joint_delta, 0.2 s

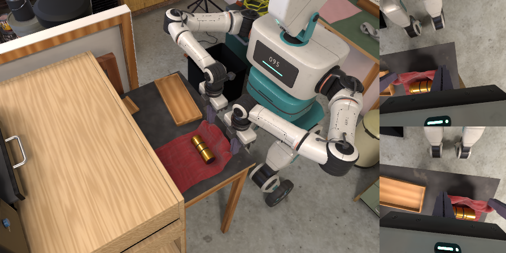R joints 101 27 -94 113 -81 87 -87, 374 -65 74, 0 0 -100, 12 99 0, 2. L joints 99 33 -93 112 -82 89 -108, 395 102 73, 0 0 -100, 13 99 0, 2. Torso joints 310. Base. Camera 906 488 1064, -36 -47 -81, -80 60 1

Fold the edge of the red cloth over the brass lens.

R507495511434512522441499 L507475510422510519449499 B500500500
